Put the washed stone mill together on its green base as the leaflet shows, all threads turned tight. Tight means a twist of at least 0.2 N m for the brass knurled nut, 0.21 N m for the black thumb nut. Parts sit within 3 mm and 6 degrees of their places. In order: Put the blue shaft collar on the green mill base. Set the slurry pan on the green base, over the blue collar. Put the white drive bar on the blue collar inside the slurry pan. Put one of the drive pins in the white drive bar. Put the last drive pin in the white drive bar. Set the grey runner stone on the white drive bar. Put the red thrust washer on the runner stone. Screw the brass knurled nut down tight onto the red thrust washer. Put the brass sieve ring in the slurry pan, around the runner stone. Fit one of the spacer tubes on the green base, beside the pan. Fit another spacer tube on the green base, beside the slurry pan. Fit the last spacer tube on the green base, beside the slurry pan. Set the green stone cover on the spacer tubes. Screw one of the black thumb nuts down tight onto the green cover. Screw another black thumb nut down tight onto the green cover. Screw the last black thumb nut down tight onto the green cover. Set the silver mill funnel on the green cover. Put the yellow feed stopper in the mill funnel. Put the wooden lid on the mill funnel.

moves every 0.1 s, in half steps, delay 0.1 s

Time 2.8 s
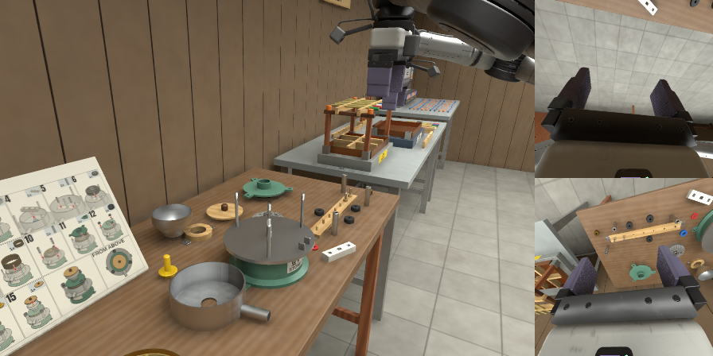C520 R591535515500600500447500415094e672502518 L555516425500600500553500585094e553483345

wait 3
R500502500e500494502 L500502500e498494498
Re503490504 Le496490499
Re503486504 Le493486497
Re503486504 Le493486497
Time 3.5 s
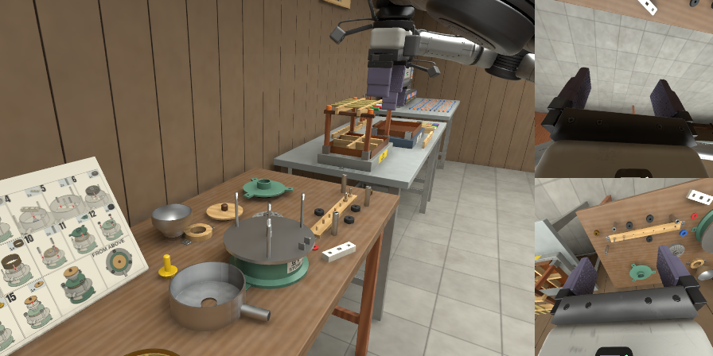C520 R591535515500600500447500415094e672500518 L555516425500600500553500585094e552481344

Re501482504 Le491482498
Re501480506 Le491480498
Re503478505 Le491478498
Re503478504 Le491478498
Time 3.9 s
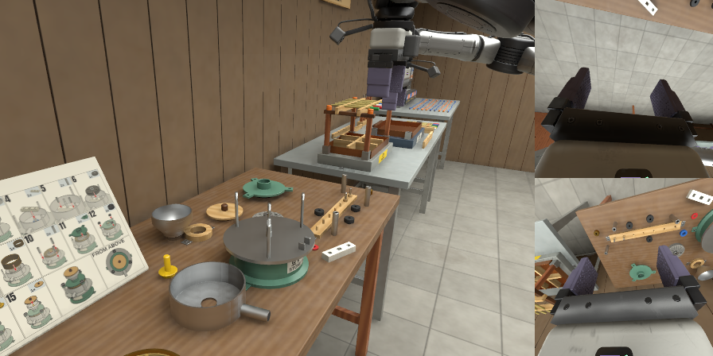C520 R591535515500600500447500415094e672496519 L555516425500600500553500585094e551477344

Re501478504 Le491478498
Re501476504 Le492478500
Re501476504 Le492478500
Re501476504 Le492478500
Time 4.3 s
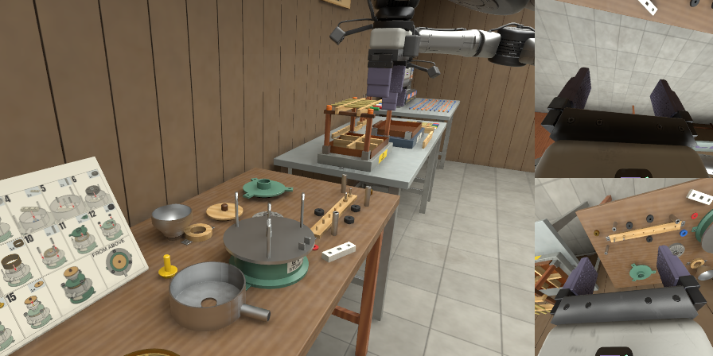C520 R591535515500600500447500415094e673491520 L555516425500600500553500585094e549472344

Re501476504 Le492476500
Re498474502 Le492474502
Re498474502 Le494476501
Re498476502 Le494478501
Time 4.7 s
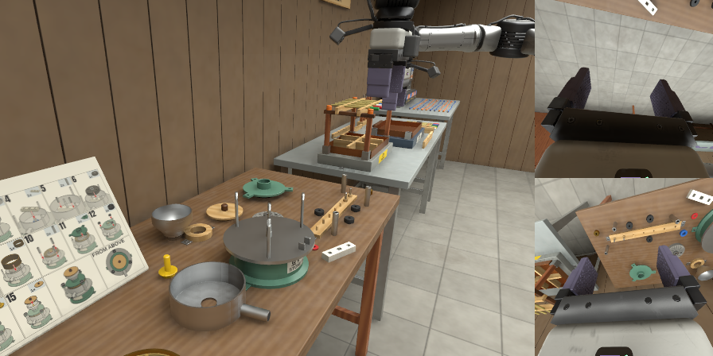C520 R591535515500600500447500415094e672485521 L555516425500600500553500585094e547467344

Re498480502 Le494482501
R500498500e498482502 L500498500e496484501
Re498486500 Le498486500
Re500488500 Le498490500
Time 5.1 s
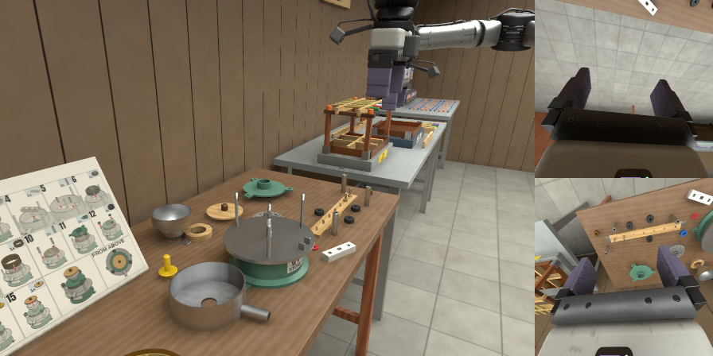C520 R591535515500600500447500415094e672481521 L555516425500600500553500585094e546463344

Re500492500 Le498492500
R500498500
hold
hold
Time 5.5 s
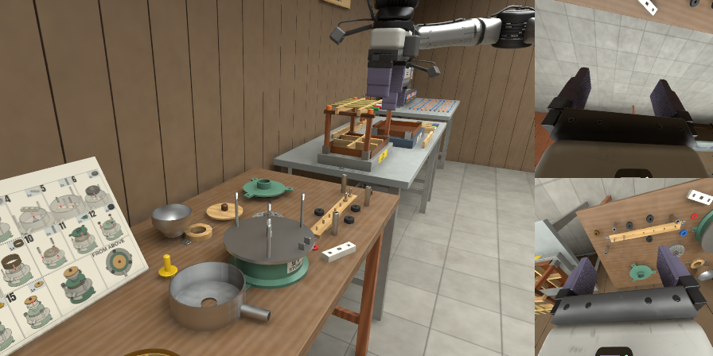C520 R591535515500600500447500415094e672480521 L555516425500600500553500585094e546462344

hold
B501500500
B506500500
B515500500
B525501500
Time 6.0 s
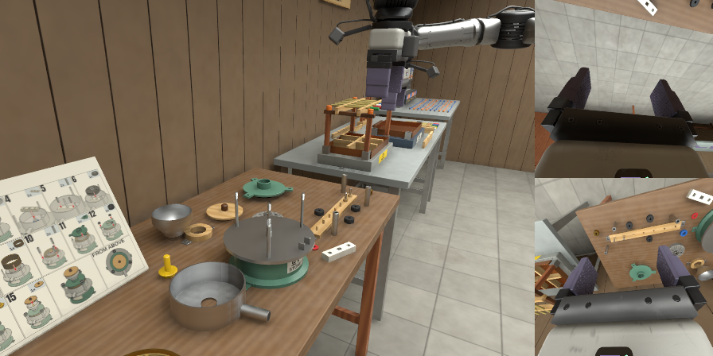C520 R589536516500600500447500415094e670480523 L553516426500600500553500585094e544462346

B535501499
B543501499
B551501499
B558501500
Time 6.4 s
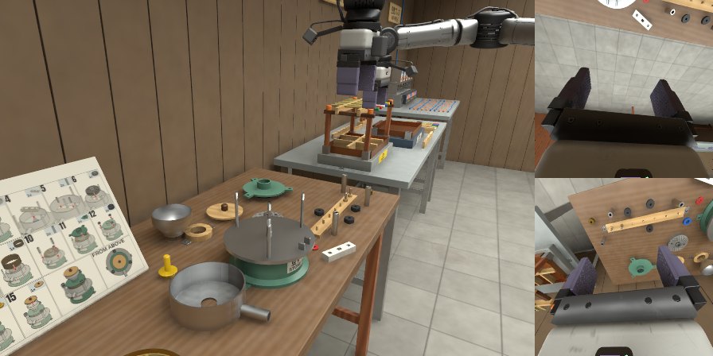C520 R574535525500600500447500415094e655480532 L538516436500600500553500585094e529462355

B563501500
B566502499
B568502499
B569501499
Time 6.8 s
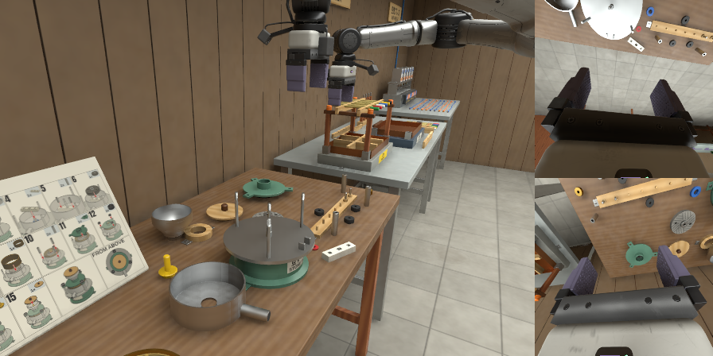C520 R550535540500600500446500416094e631480546 L513516450500600500553500585094e504462370

B568502499
B566502499
B562501499
B556502499
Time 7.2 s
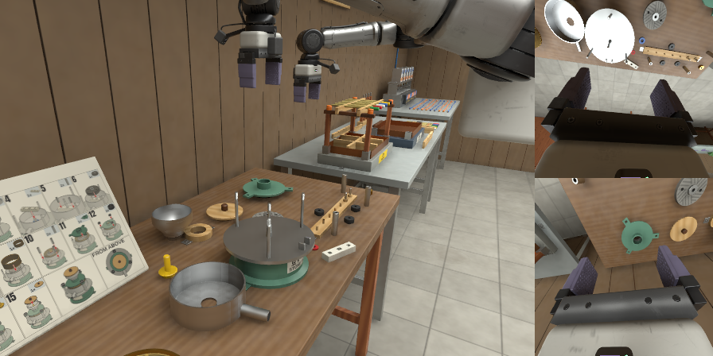C520 R526535555500600500446500416094e607480561 L489516466500600500554500584094e480462385

B549502499
B542501500
B534501500
B524501500
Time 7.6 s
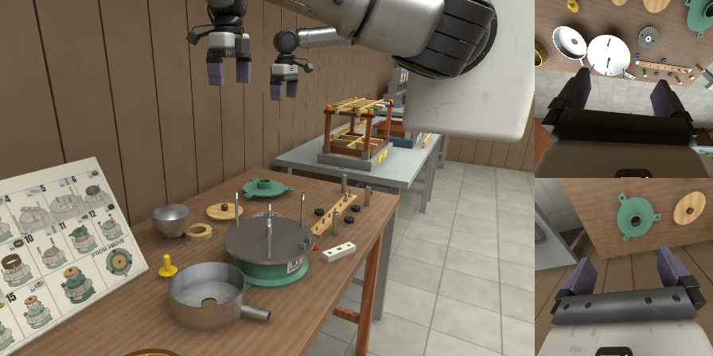C520 R510535565500600500446500416094e591480570 L473516476500600500554500584094e463462394

B514500500
hold
hold
hold
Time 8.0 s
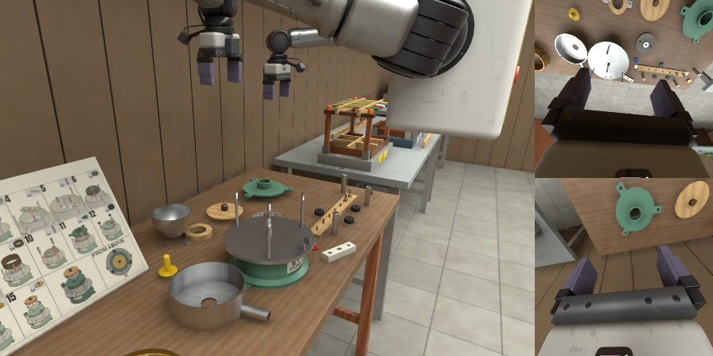C520 R507535566500600500446500416094e588480572 L470516477500600500554500584094e461462396

hold
hold
hold
hold
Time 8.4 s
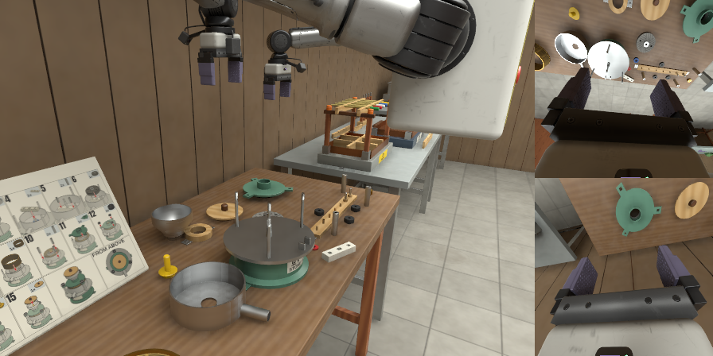C520 R507535566500600500446500416094e588480572 L470516477500600500554500584094e461462396

R501508487498504498460 L495506487500496500460
R504518471497508495460 L490514469500490500460
R509532445494512489460 L480526445500484500460
R512542428491518488500 L472534426500478500500
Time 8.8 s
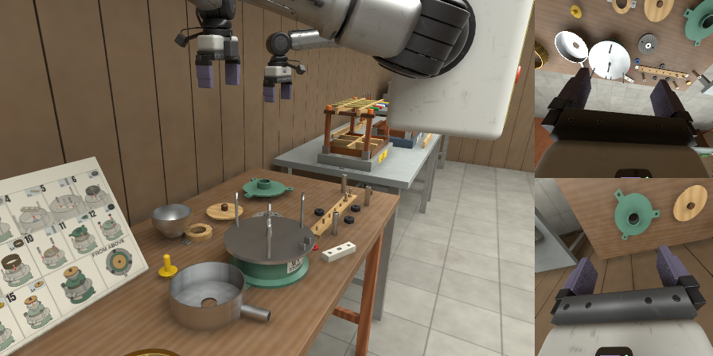C520 R508539560504600498442500419084e586482572 L468519471500600500548500588094e459464390

R513550416487522486467 L468542415500474500500
R514556411487522484500 L467544409500472500460e498520413
R514556407485522485500 L466546407500472500460e503522414
R514556407485522485500 L467546409500472500461e506524413
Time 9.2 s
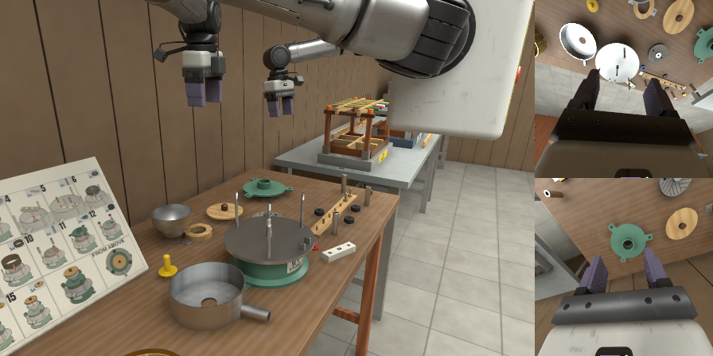C520 R511550541513598487429500429051e581488571 L460528452500600500529500596060e459469371

R514558409485522485500 L469548410500472500500
R512560412483524487500e473532489 L467548409498472500500
R512558410483524489500e473536487 L467550409498472500500
R512558412483522489500 L467550411500472500500
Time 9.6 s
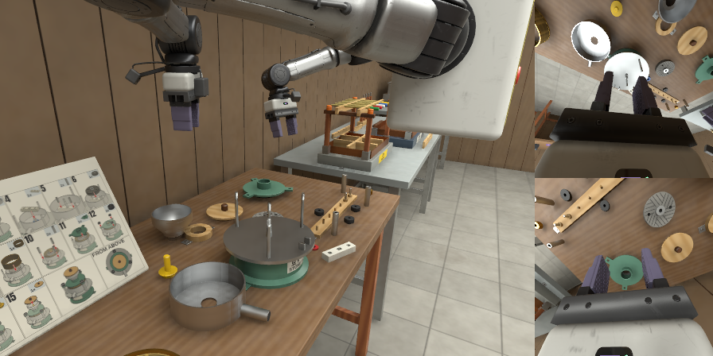C520 R514563522519594472418500443051e575495568 L453538432500600500509500600030e462476353

R510560412483520489500 L467550411500472500500
R510562412482522491500 L467552411500472500500
R511562414482522491500 L467552411500474500500e531526434
R511562416482522491500 L470556412500474500500e531522443
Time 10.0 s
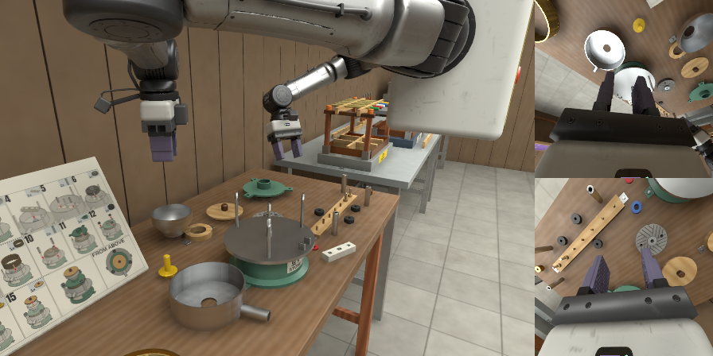C520 R516576503521588458410500457051e570507564 L446550413500600500488500599030e468482337

R509564416482520493500 L468556415500474500500
R508568419483520495500 L468558417500474500500
R509574425485520495500 L470562416498474500500
R508576431485518495500e490564469 L474566422500476500500
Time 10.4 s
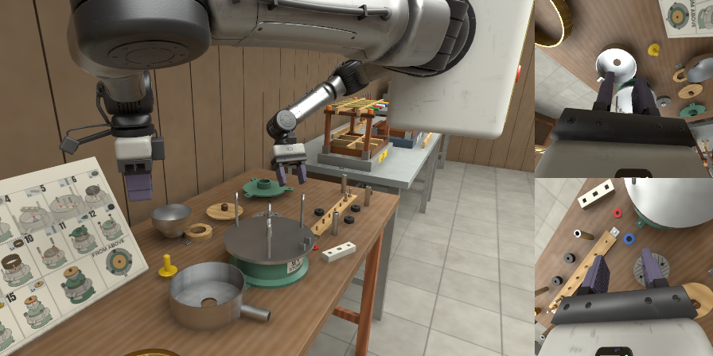C520 R518591486517581444404500471051e568521559 L440562395500600500469500595030e474488327

R507578443487514497500 L474568432500478500500
R504576460492510500500 L478568441500482500500
R502556479496506501500 L486556464500488502500
R501536494 L494542483
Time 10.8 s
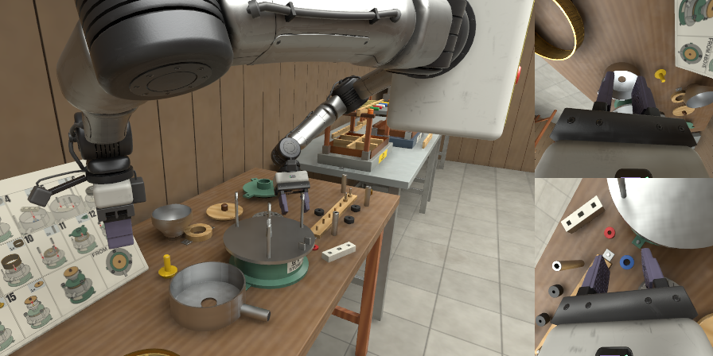C520 R519606476514577437402500478051e567532553 L435576383500600500457500590030e477492323

R498518502 L497520496
R498510502 L498506500500500500500
hold
R500504500
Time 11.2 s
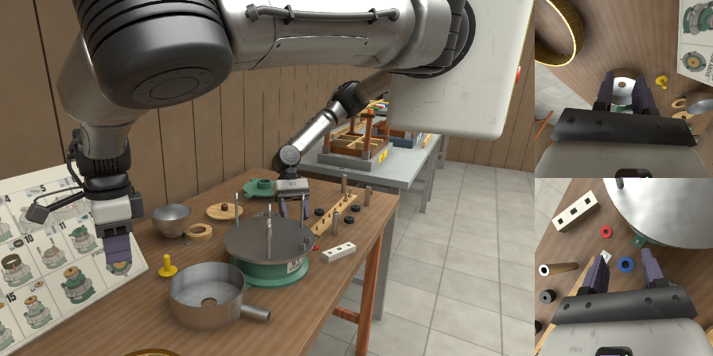C520 R519609476514577437402500479051e567534552 L435579382500600500456500590030e477493324

hold
hold
hold
R502512502
R504526501
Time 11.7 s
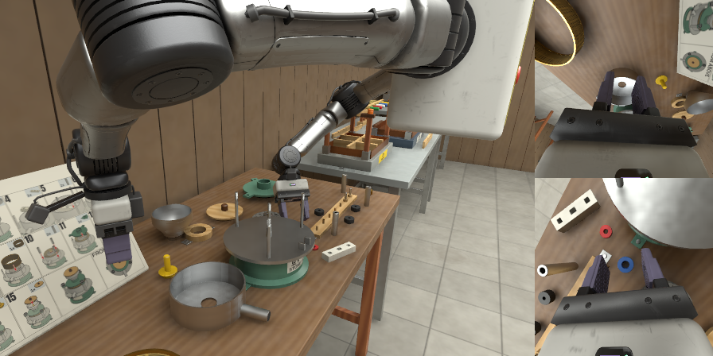C520 R519609476514577437402500479051e567535551 L435579382500600500456500590030e477493324

R504536501
R502538500500500500460
R502536500500500500460
R502530500500500500460
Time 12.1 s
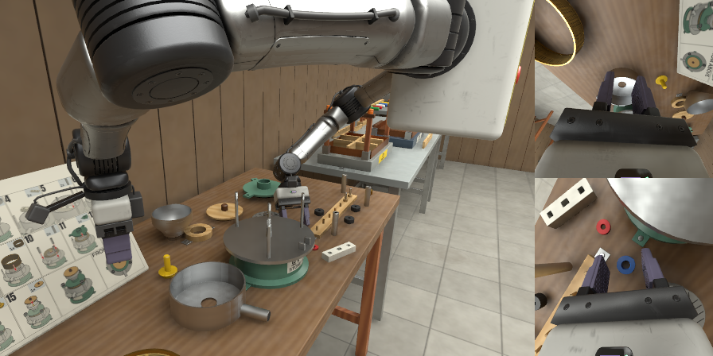C520 R520617477514577437402500479051e568540548 L435579382500600500456500590030e477493324

R500516500500500500460
R500504500500500500460
hold
hold
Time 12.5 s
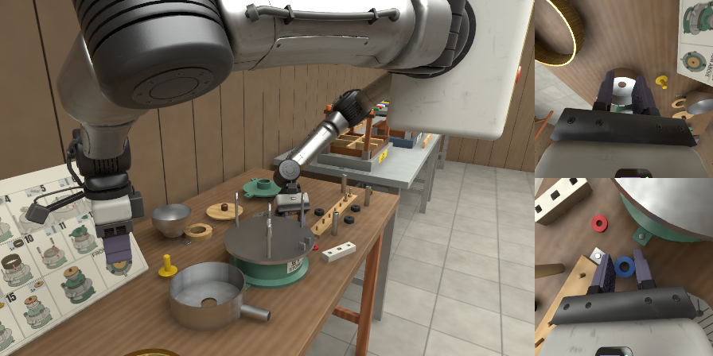C520 R520620476514576437402500478031e568541547 L435579382500600500456500590030e477493324

hold
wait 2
R498484502e495484507
R498464500e493472516
R498436498
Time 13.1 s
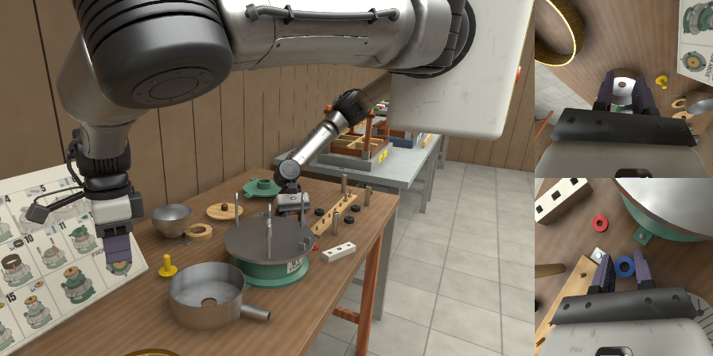C520 R520618477514577437402500479031e567538549 L435579382500600500456500590030e477493324

R499414496
R494400489
R488396482
R483398469e471446508
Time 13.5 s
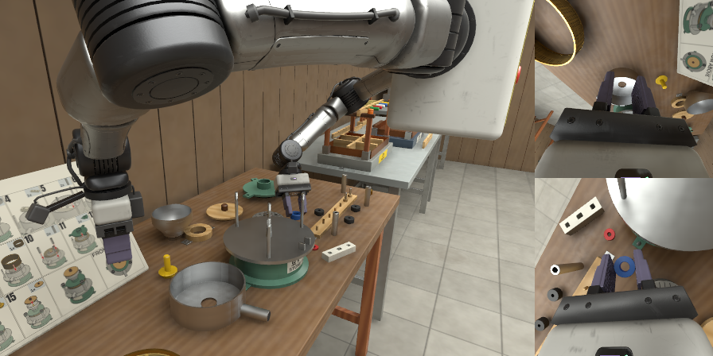C520 R519599475514577437402500479031e566527555 L435579382500600500456500590030e477493324

R479402457500498500500e461446498
R470412445e450456484
R462424434498498498500e443466471
R457440421
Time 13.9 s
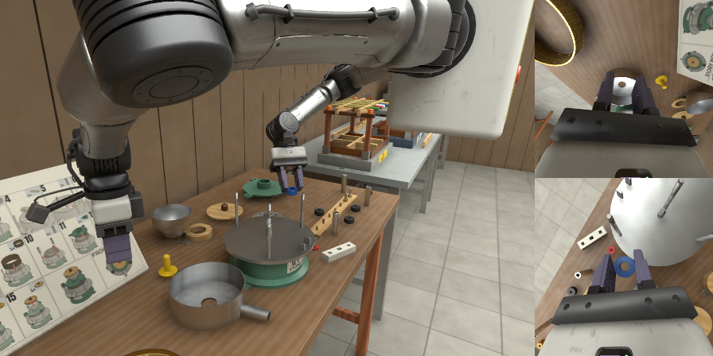C520 R513579465514577438402500478031e556517552 L435579382500600500456500590030e477493324

R452458414500498500500
R451482412
R457498419500498500500
R470510443
